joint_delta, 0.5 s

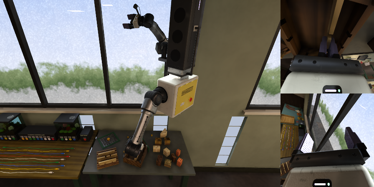R joints 142 -8 -60 60 56 -75 17, 400 175 1212, 90 44 -1, 36 -72 59, 94. L joints -15 43 -46 103 18 -62 -12, 172 271 72, 0 0 -100, -88 -47 0, 8. Torso joints 702. Base. Camera -566 891 1189, 67 -59 -44, -66 -75 0

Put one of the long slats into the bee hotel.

L501496499492499504498493
